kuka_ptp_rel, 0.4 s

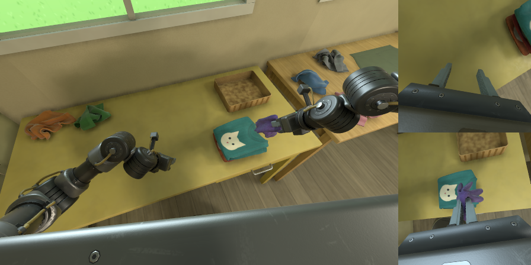R joints 89 67 -103 138 -57 -35 134, 450 -322 1066, 51 16 -85, 30 -96 -1, 7. L joints 29 24 -53 117 -81 -67 116, 428 101 905, 44 -23 -87, -45 -89 0, 59. Torso joints 882. Base. Head -6 57. Camera 121 -8 1564, 54 -5 -84, -10 -100 0

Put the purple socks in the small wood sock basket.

R: PTP_REL {A1 0.03, A2 0.31, A3 0.00, A4 0.40, A5 -0.02, A6 -0.16, A7 0.04}
R: GRIP(6.5)
L: PTP_REL {A1 0.11, A2 -0.16, A3 -0.20, A4 0.34, A5 -0.95, A6 -0.26, A7 1.15}
SET_base({forward 65.0, left 6.5, turn_left 12.06})
